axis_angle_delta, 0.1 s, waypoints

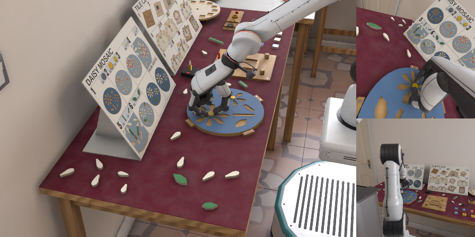R 555 235 12, -6 -5 -100, 91 40 -7, 6, tips 24 46 155, 25 83 157, 9 62 97, -14 58 87, -30 57 78. Base. Camera 241 1462 969, 26 -75 -61, -95 -31 -3

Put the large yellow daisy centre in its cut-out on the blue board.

position: 0.1 0.0 0.1; gripper: 0.0; thumb: 0.0 0.3 -0.1; index: 0.0 -0.1 -0.1; middle: 0.0 -0.1 0.1; ring: 0.0 0.0 0.0; little: 0.0 -0.1 0.0
